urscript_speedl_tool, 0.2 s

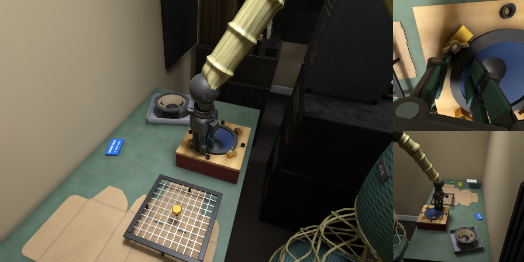R 39 540 550, 4 100 4, 65 -6 75, 32. Camera 644, 2 65 76, 100 -2 0

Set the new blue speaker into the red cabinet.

speedl(in_tool([0.001, 0.004, -0.065, 0.00, 0.00, 0.00]), a=5)
rq_move(181)
